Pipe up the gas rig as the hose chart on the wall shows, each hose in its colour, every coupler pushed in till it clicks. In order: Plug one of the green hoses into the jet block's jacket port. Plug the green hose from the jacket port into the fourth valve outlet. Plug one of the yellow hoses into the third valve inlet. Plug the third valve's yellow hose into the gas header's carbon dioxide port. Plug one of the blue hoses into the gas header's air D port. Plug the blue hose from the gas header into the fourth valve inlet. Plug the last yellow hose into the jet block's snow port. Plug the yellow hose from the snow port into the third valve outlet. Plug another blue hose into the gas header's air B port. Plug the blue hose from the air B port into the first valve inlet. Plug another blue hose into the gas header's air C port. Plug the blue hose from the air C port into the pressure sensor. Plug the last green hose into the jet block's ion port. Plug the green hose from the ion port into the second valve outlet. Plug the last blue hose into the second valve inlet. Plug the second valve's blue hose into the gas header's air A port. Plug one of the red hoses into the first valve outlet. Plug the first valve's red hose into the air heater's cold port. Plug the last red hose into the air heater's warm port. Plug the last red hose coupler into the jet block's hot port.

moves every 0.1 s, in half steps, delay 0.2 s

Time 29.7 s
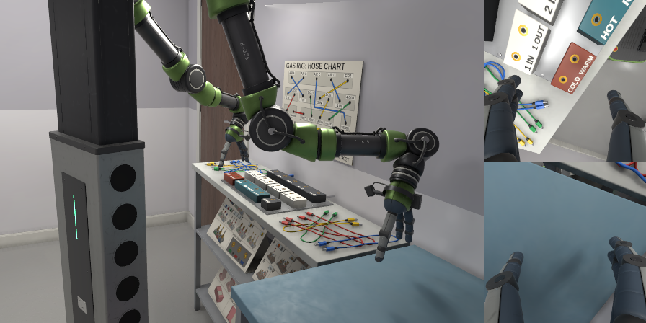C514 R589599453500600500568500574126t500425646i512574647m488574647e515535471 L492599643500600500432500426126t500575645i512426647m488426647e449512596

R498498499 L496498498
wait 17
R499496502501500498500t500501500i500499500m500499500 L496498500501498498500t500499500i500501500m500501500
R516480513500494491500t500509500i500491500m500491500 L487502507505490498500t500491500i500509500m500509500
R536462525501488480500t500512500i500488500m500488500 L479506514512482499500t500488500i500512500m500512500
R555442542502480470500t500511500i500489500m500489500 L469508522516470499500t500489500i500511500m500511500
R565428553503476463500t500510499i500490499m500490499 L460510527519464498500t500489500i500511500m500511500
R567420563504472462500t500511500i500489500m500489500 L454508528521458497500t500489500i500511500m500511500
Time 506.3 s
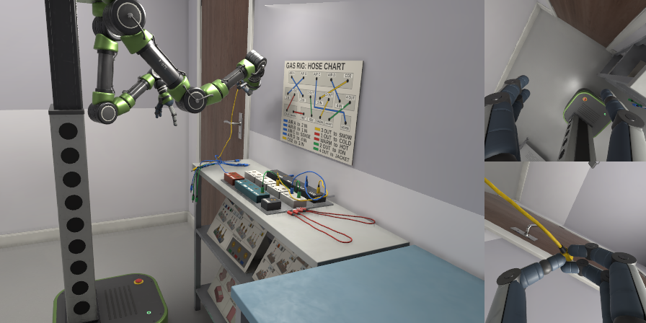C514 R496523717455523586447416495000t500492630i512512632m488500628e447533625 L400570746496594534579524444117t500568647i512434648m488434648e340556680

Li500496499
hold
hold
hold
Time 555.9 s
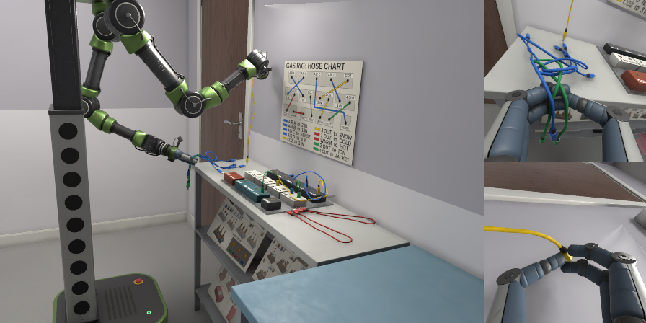C514 R523493712513466593483407468000t500491631i512512632m488500628e447537619 L447612686589540522532481407000t500504629i512498631m488497630e316551692

hold
R496498498
hold
hold
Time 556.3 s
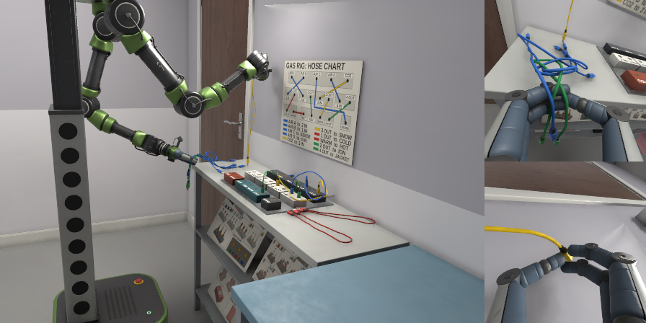C514 R523494712513466593484407468000t500491631i512512632m488500628e446537618 L447612686589540522532481407000t500504629i512498631m488497630e316551692

hold
hold
hold
hold
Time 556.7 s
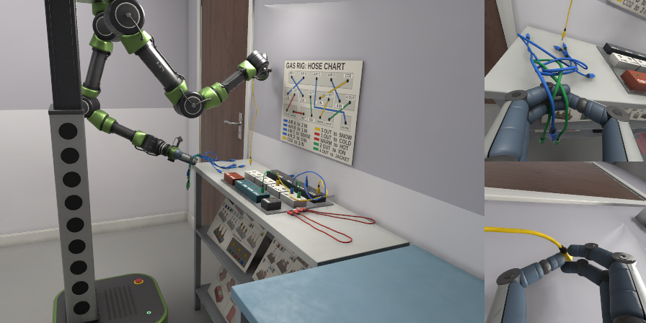C514 R523494712513466593484407468000t500491631i512512632m488500628e446537618 L447612686589540522532481407000t500504629i512498631m488497630e316551692

hold
hold
hold
hold
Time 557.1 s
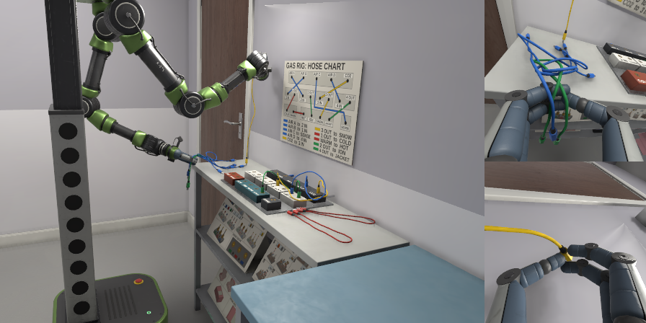C514 R523494712513466593484407468000t500491631i512512632m488500628e446537618 L447612686589540522532481407000t500504629i512498631m488497630e316551692

hold
hold
hold
hold
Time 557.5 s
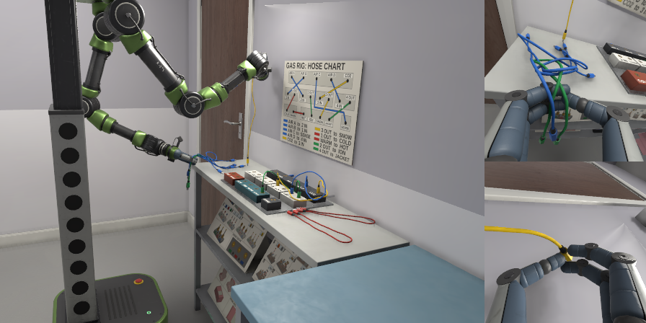C514 R523494712513466593484407468000t500491631i512512632m488500628e446537618 L447612686589540522532481407000t500504629i512498631m488497630e316551692

hold
hold
hold
hold
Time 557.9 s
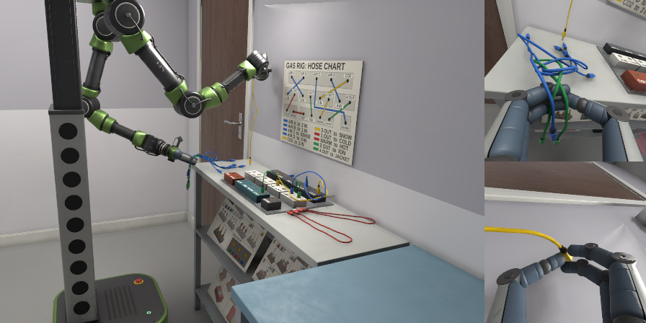C514 R523494712513466593484407468000t500491631i512512632m488500628e446537618 L447612686589540522532481407000t500504629i512498631m488497630e316551692

hold
hold
hold
hold
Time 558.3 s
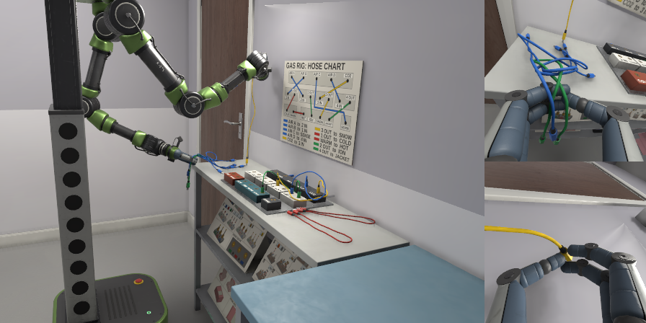C514 R523494712513466593484407468000t500491631i512512632m488500628e446537618 L447612686589540522532481407000t500504629i512498631m488497630e316551692

hold
hold
hold
hold
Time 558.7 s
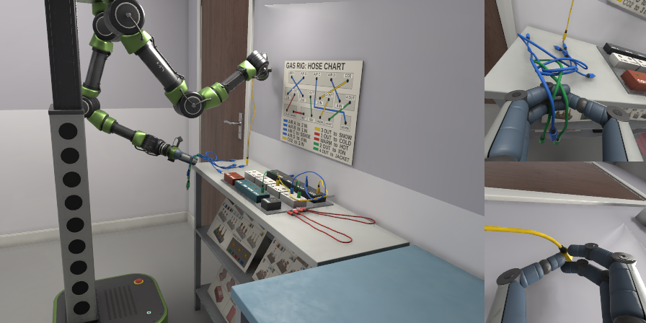C514 R523494712513466593484407468000t500491631i512512632m488500628e446537618 L447612686589540522532481407000t500504629i512498631m488497630e316551692

hold
hold
hold
hold
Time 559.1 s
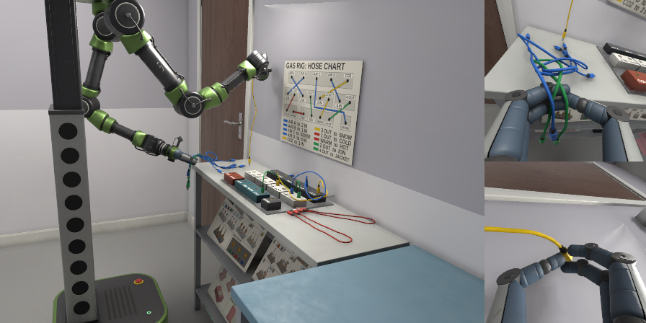C514 R523494712513466593484407468000t500491631i512512632m488500628e446537618 L447612686589540522532481407000t500504629i512498631m488497630e316551692

hold
hold
hold
hold
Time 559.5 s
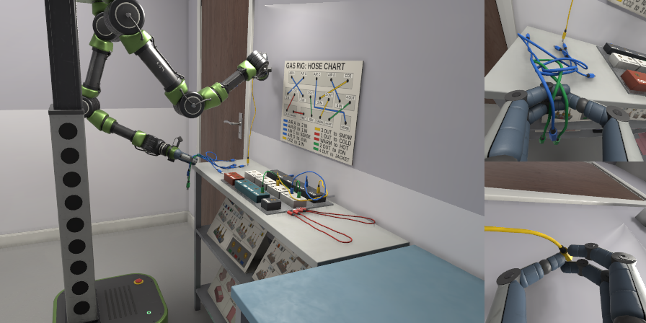C514 R523494712513466593484407468000t500491631i512512632m488500628e446537618 L447612686589540522532481407000t500504629i512498631m488497630e316551692

hold
hold
hold
hold
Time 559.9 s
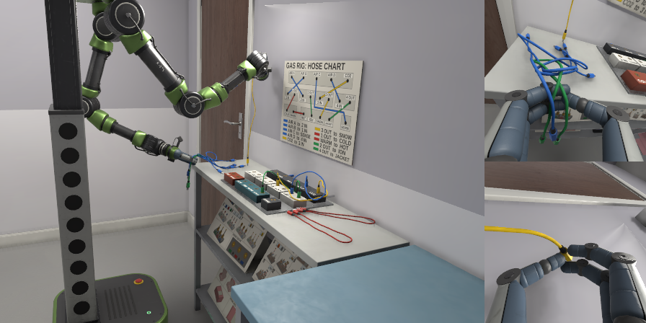C514 R523494712513466593484407468000t500491631i512512632m488500628e446537618 L447612686589540522532481407000t500504629i512498631m488497630e316551692

hold
hold
hold
hold
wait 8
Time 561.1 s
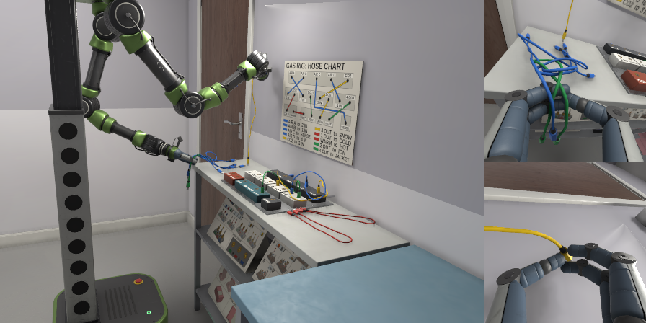C514 R523494712513466593484407468000t500491631i512512632m488500628e446537618 L447612686589540522532481407000t500504629i512498631m488497630e316551692

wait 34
R505488482499500506500
R512478463496502512500
R523476438494506520500
R528488415495508527500
R528508402498510530500
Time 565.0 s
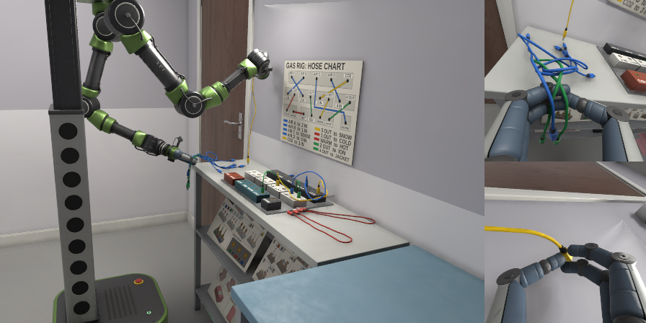C514 R524492709515468593487406469000t500491631i512512632m488500628e447537618 L447612686589540522532481407000t500504629i512498631m488497630e316551692

R524526396500512531500
R516542398501512530500
R512550401503514529500
R511558404504514527500
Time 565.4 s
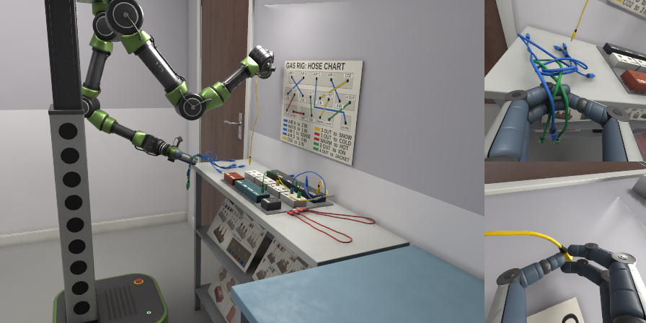C514 R529494694526473593502404471000t500491631i512512632m488500628e448538612 L447612686589540522532481407000t500504629i512498631m488497630e316551692

R510562406506514528500
R511564409505514530500
R511566412505514530500
R512570414502514530500
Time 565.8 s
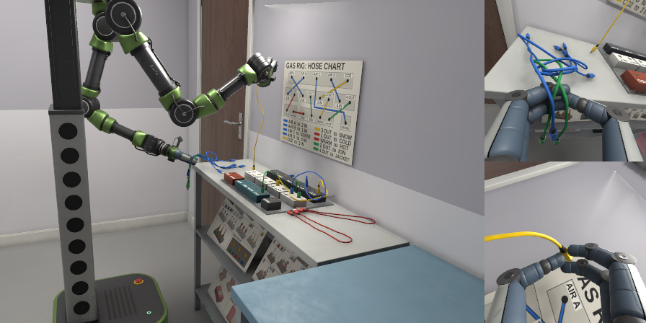C514 R532505676538476589516407468000t500491631i512512632m488500628e441545602 L447612686589540522532481407000t500504629i512498631m488497630e316551692

R512572414502514530500
R513572417502514530500
R515574418503514533500
R514574420503514533500
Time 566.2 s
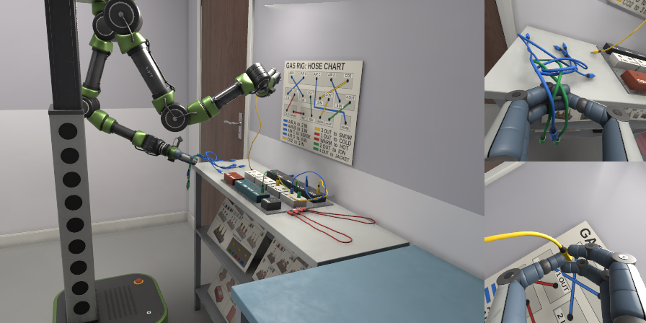C514 R535515663548481586528411465000t500491631i512512632m488500628e437547598 L447612686589540522532481407000t500504629i512498631m488497630e316551692

R517574419502516532500
R516574421502516532500
R516576421502516532500
R516576421502516535500
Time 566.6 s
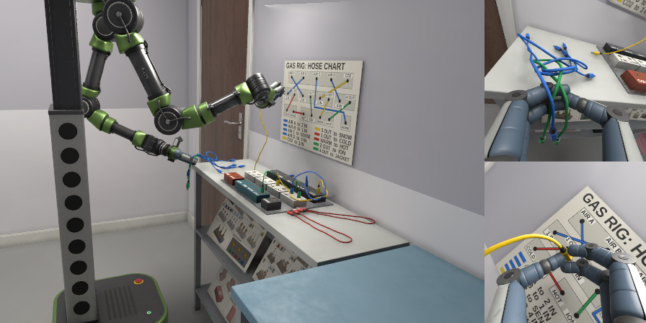C514 R538528650558490581541417461000t500491631i512512632m488500628e433549593 L447612686589540522532481407000t500504629i512498631m488497630e316551692

R515576422502516535500
R513576421502516535500
R510576422504518536500
R509576421505520539500
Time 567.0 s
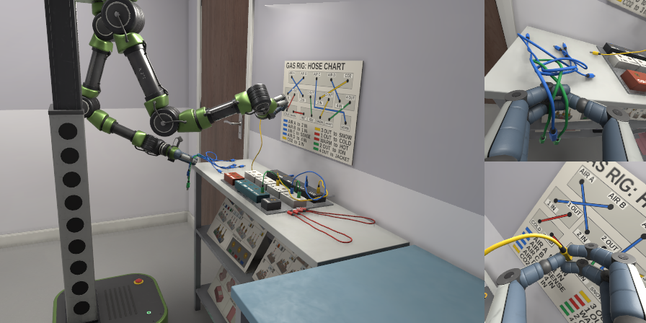C514 R541541637566501576552427455000t500491631i512512632m488500628e430550590 L447612685589540522532481407000t500504629i512498631m488497630e316551692

R504576421506522541500
R502576422509524543500
R497576422511526544500
R491576421514530548500
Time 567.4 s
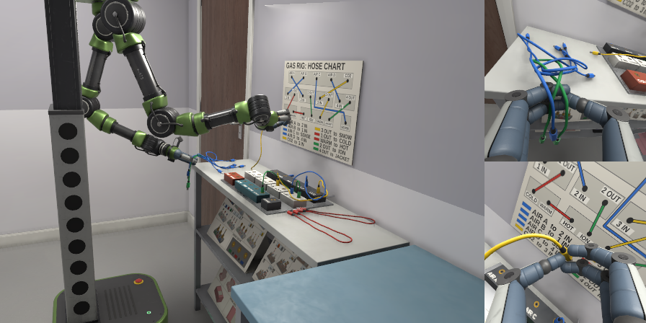C514 R543554624572514568561441447000t500491631i512512632m488500628e429551587 L447612685589540522532481407000t500504629i512498631m488497630e316551692

R485574423517532549500
R477572426521534551500
R471568429526534551500
R465566433527536552500
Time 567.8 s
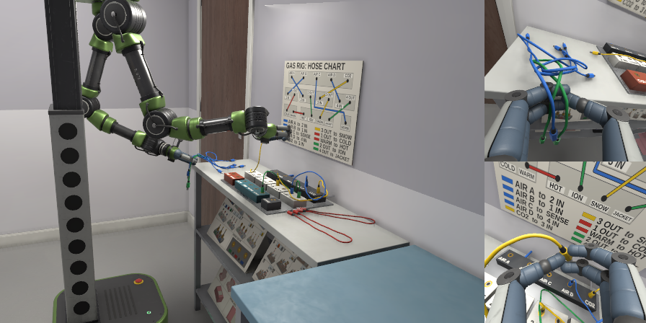C514 R542567611577528558564464433000t500491631i512512632m488500628e427552584 L447612685589540522532481407000t500504629i512498631m488497630e316551692

R463564436530536551500
R463570441533534550500
R466576447535532549500
R474588455534530544500
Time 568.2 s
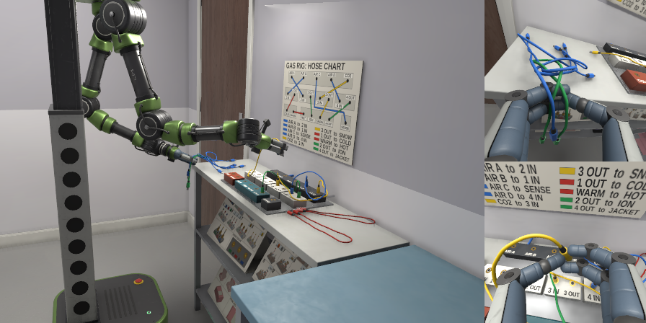C514 R536580598576545547553498416000t500491631i512512632m488500628e421553583 L447612685589540522532481407000t500504629i512498631m488497630e316551692

R481594463531526540500
R489586477523520530500
R495568488515512519500
R497542496508508511500
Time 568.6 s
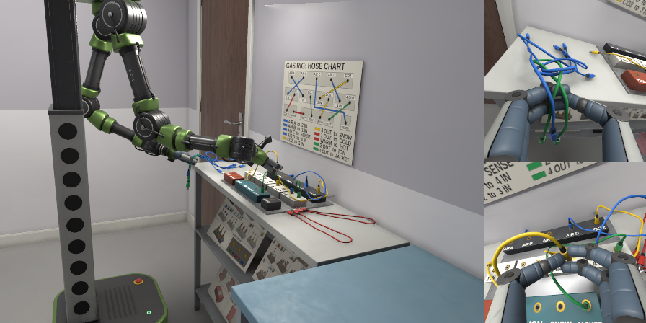C514 R533593592572553545539522411000t500491631i512512632m488500628e420554581 L447612685589540522532481407000t500504629i512498631m488497630e316551692

R498520499
Rt500510492i500488494m500498498
hold
hold
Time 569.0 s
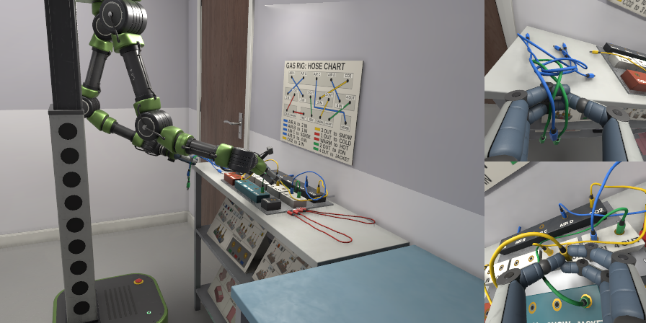C514 R533601591570556544533530410000t500492630i512512632m488500628e421553580 L447612685589540522532481407000t500504629i512498631m488497630e316551692

hold
hold
R498496504
hold
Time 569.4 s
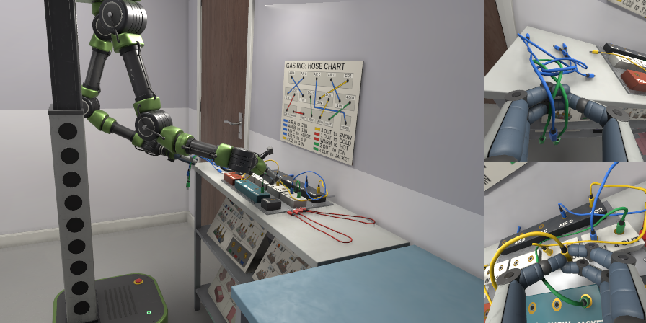C514 R533601591570556544533529410000t500493629i512512633m488500628e421553580 L447612685589540522532481407000t500504629i512498631m488497630e316551692

hold
hold
hold
hold
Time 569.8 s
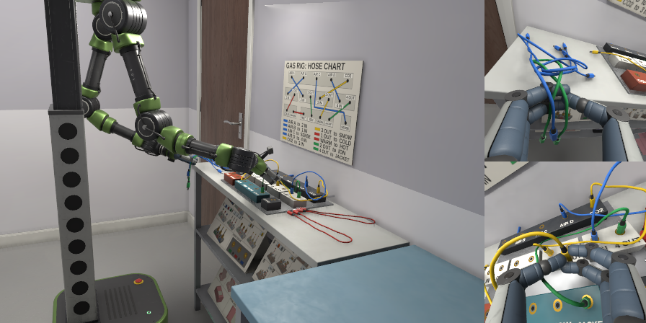C514 R533601591570556544533529410000t500493629i512512633m488500628e421553581 L447612685589540522532481407000t500504629i512498631m488497630e316551692

hold
R496482500
R492464503
R483444507499502497500 L497498501
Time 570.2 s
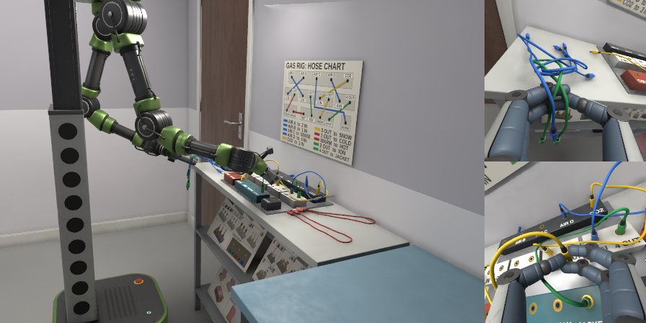C514 R533601591570556544533529410000t500493629i512512633m488500628e421553581 L447612685589540522532481407000t500504629i512498631m488497630e316551692

R471434512499504497500
R456436516499508497500
R444446517497512496500
R433474513497518496500t500511493i500486492m500496498
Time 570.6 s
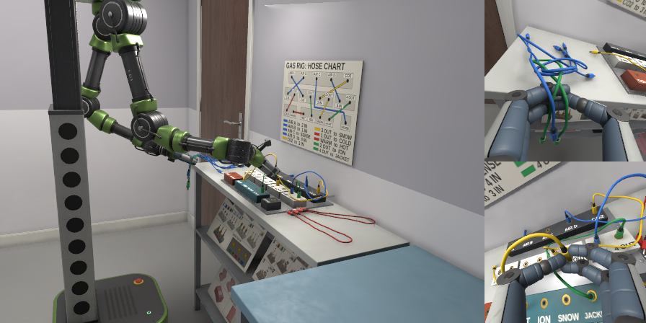C514 R529591592572555542532528409000t500493629i512512633m488500628e415555583 L447612685589540522532481407000t500504629i512498631m488497630e316551692

R428500506496522495500t500510494i500487493m500497499
R422512498496522495500t500509495m500498499
R419512492496518495500
R418508490497514496500
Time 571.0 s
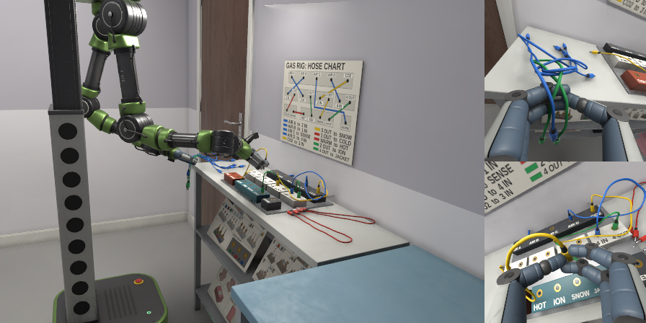C514 R518589594577555533522526406000t500493629i512512633m488500628e399557589 L447612686589540522532481407000t500504629i512498631m488497630e316551692

R425510489499510497500
R444530492499508497500
R466552496
R487558500
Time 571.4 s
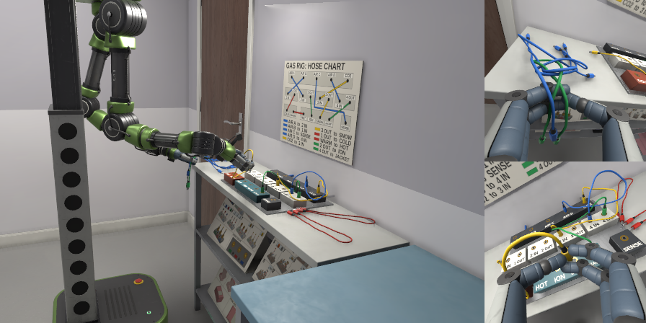C514 R506591592580554527516524404000t500493629i512512633m488500628e386557595 L447612686589540522532481407000t500504629i512498631m488497630e316551692

R496552503500502500500
R501532503
hold
hold
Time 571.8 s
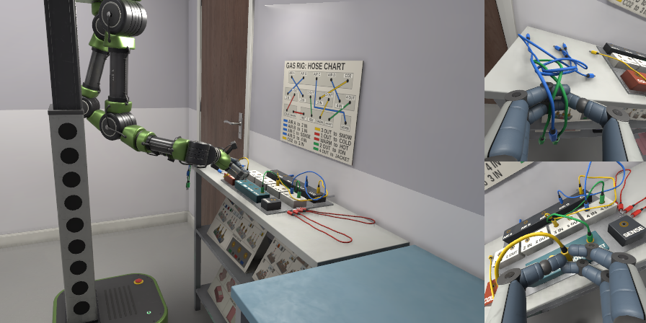C514 R505599592580554526515524404000t500493629i512512633m488500628e385557595 L447612686589540522532481407000t500504629i512498631m488497630e316551692

R498500499
hold
hold
hold
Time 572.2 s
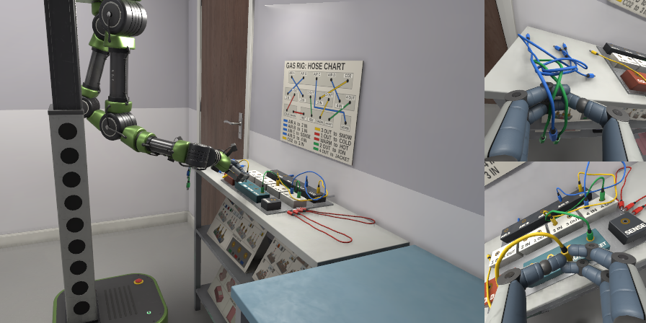C514 R505600592580554525514524404000t500493629i512512633m488500628e385557595 L447612686589540522532481407000t500504629i512498631m488497630e316551692

hold
R500500500
hold
hold
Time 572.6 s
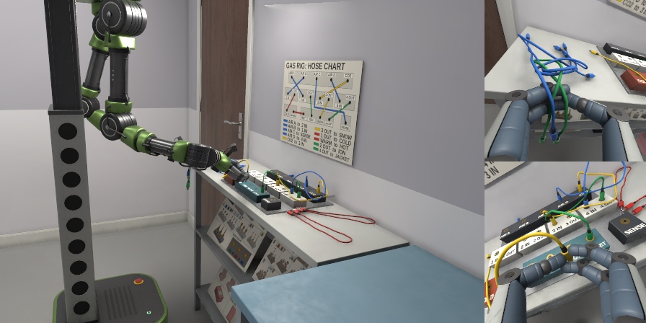C514 R505600592580554525514524404000t500493629i512512633m488500628e386557595 L447612686589540522532481407000t500504629i512498631m488497630e316551692

hold
hold
hold
hold
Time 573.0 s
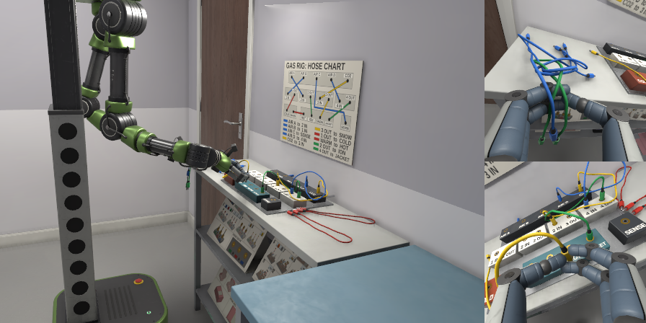C514 R505601592580554525514524404000t500493629i512512633m488500628e386557595 L447612686589540522532481407000t500504629i512498631m488497630e316551692

hold
hold
hold
R514502503
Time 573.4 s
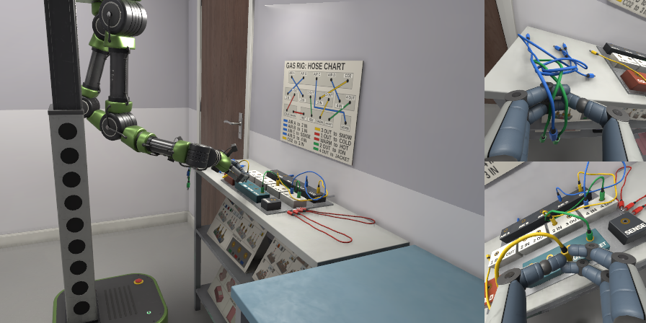C514 R505601592580554525514524404000t500493629i512512633m488500628e386557595 L447612686589540522532481407000t500504629i512498631m488497630e316551692

R532508507499500502500
R546514512
R547518513
R538522513499500502500
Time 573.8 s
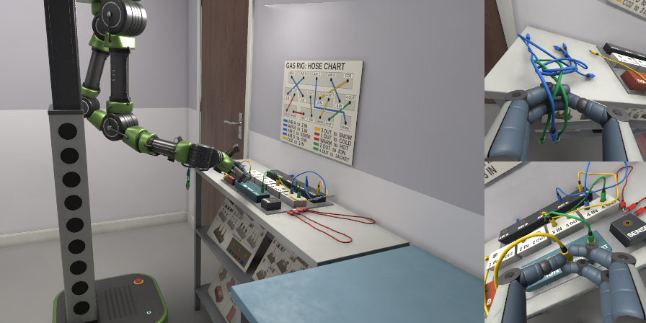C514 R509602593580554525514524404000t500493629i512512633m488500628e389557593 L447612686589540522532481407000t500504629i512498631m488497630e316551692

R526524511
R516520508
R506516505
R504512505
